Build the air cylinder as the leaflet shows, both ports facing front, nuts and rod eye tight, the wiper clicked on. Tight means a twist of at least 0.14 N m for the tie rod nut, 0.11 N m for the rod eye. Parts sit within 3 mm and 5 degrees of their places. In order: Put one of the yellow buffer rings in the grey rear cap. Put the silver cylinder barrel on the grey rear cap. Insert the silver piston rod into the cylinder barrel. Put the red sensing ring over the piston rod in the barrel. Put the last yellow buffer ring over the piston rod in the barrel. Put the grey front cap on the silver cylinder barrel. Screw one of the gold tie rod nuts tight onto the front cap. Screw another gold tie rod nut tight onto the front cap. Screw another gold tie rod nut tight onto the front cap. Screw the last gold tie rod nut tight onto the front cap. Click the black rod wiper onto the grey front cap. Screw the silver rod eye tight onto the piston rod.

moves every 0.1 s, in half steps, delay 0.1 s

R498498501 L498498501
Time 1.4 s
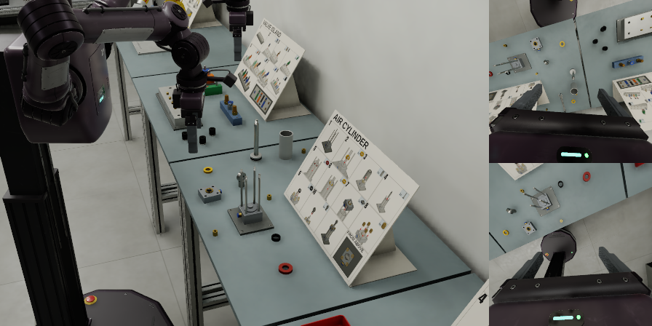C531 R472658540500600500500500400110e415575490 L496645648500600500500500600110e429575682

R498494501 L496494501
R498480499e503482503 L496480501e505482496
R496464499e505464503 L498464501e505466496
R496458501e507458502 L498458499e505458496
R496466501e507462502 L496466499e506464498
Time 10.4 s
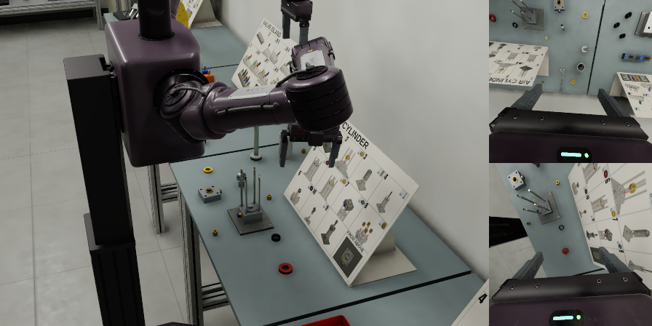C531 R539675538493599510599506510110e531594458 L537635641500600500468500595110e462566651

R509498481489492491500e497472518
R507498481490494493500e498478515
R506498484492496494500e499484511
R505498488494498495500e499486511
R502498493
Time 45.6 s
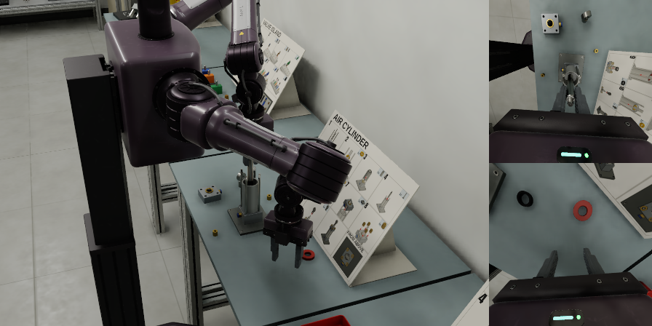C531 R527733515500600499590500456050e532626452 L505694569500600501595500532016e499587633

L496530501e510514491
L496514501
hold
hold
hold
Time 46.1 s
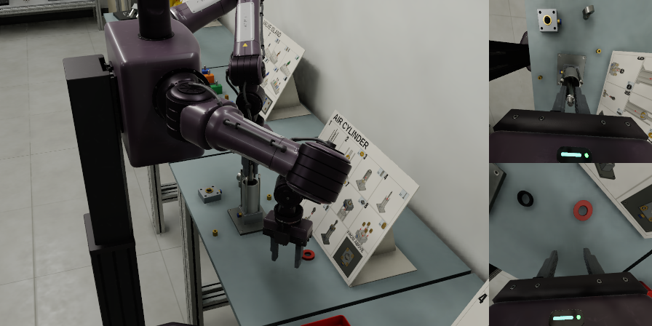C531 R527732515500600499590500456050e532626452 L505700569500600501595500532016e502591631

L498502501500500500514
L496502501500500500512
hold
hold
R501498504 L498494501
R516498518 L499472502
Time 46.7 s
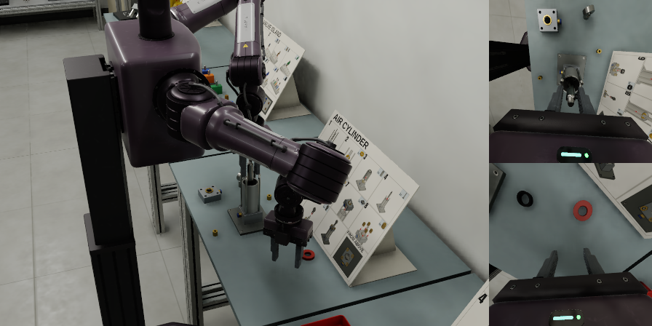C531 R527733515500600499590500456050e532626452 L505701569500600501595500532028e502591631

R535496536 L498448507500496500500
R549496548 L502434529500486500500
R555496555 L509432554500476500517
R544496545500502500500 L520460582500472500500e443480575
R530496531 L528494602500474500500e444500579
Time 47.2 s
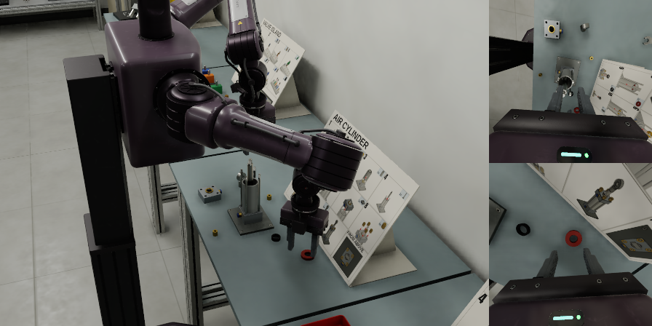C531 R539732527500600499590500456050e538626462 L507686577500600500590500544028e494585640

R515496514 L538518603500474500500e456518571
L549532598500472500500e468528555
L556542592502474499500e481532541
L561548587502474499500e492534529
L564550583501474498500e499534519
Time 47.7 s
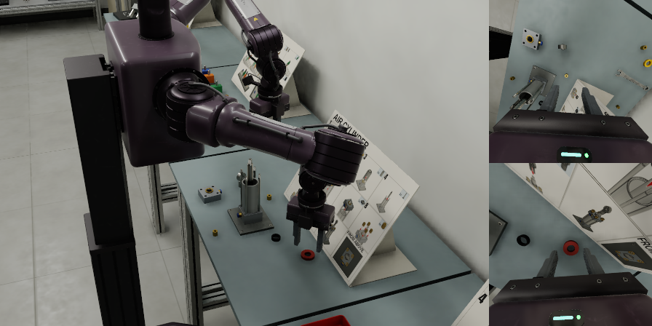C531 R542732529500600500589500455050e540626465 L520694604499600500576501565045e482589657

L565552581501474498500e506534513
L569550580499474498500e512544511
L569548580500474500500e515554510
L569548580500474500500e520554503
L571548579501474498500e522558498
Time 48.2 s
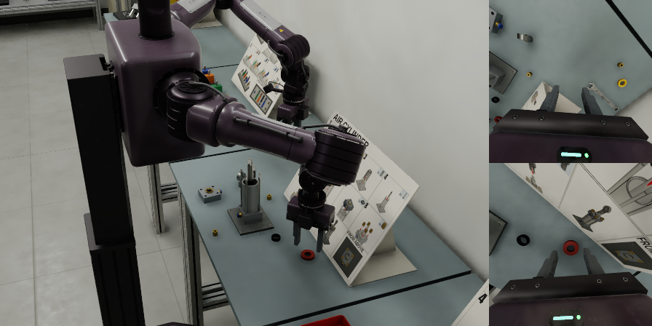C531 R542732529500600500589500455050e540626465 L539708627499600500557501582045e484601662

L573546579501474498500
L572544577501474498500
L574542574499474498500
L573542572499476498500
L564540563501478498500
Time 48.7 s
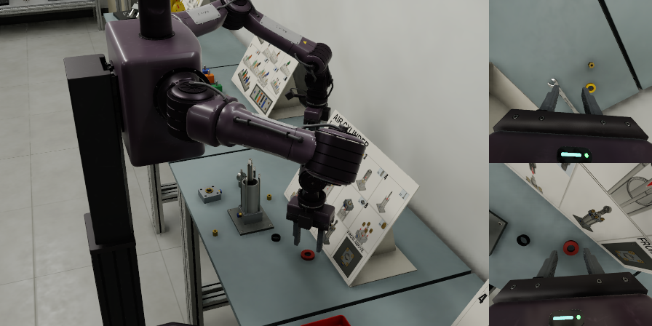C531 R542732529500600500589500455050e540626465 L559721650499600500535501594045e492615658

L551538552501480498500
L532534530499484498500
L512532507499490498500
L501520498501494498500
hold
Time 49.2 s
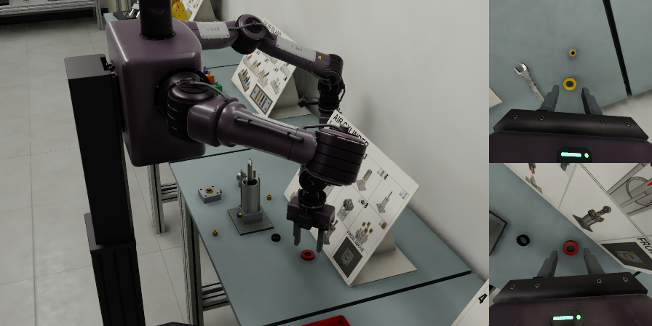C531 R542732529500600500589500455050e540626465 L569732660500600500520500598045e501629645

L497498497500500500500
hold
hold
hold
hold
L493498498
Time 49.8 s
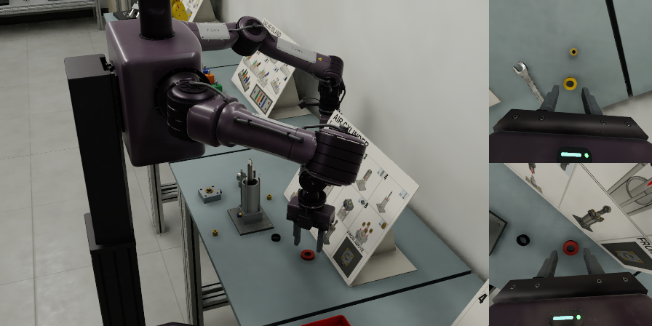C531 R542732529500600500589500455050e540626465 L569732660500600500520500598045e502630644

L493498496
hold
hold
R499516498
R499532498502498499500 L494498500
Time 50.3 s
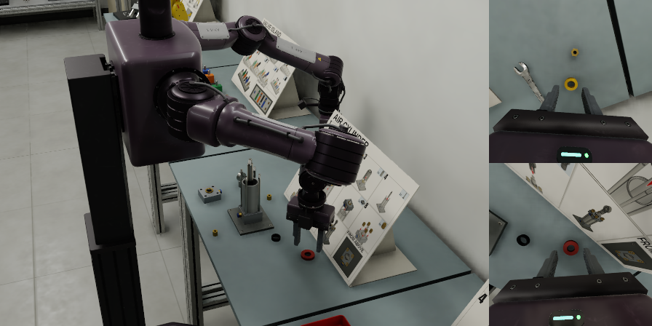C531 R542732529500600500589500455050e540626465 L569732660500600500520500598045e501629644

R498532501
R498524501e506506515
R498512501e505502511
hold
hold
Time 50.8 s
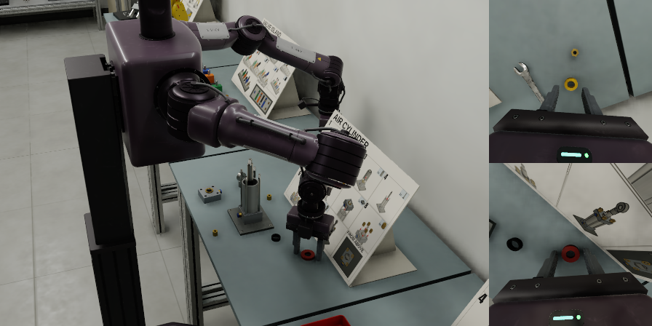C531 R542739529500600500590500456050e541629467 L569732660500600500520500598045e501629645

R498498499499500498460
R498498499499500498460
R498498501500500500460
hold
hold
